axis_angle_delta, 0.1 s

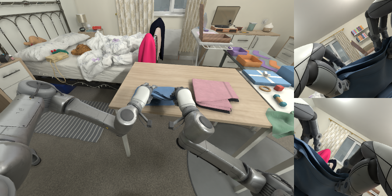R 616 -48 875, 76 21 -62, 60 16 79, 1, tips 16 37 135, 29 51 135, 8 56 136, -11 52 132. L 615 67 869, 76 -20 -62, -60 16 -79, 15, tips 18 -47 132, 24 -98 138, 6 -58 138, -11 -76 132. Base. Camera 138 14 1255, 75 13 -65, 16 -99 0

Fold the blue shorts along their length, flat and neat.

right position: 1.5 0.0 2.5; rotation: -0.30 0.95 0.00 3.6; gripper: 0.0; thumb: 0.3 2.7 -1.0; index: -0.7 -1.1 -0.5; middle: -0.2 -0.9 -0.5; ring: 0.0 0.0 0.0
left position: 1.4 0.1 2.5; rotation: 0.28 0.96 0.00 3.4; gripper: 0.0; thumb: 0.1 -1.4 -0.6; index: 0.0 0.0 0.0; middle: 0.0 1.3 -0.6; ring: 0.0 0.0 0.0
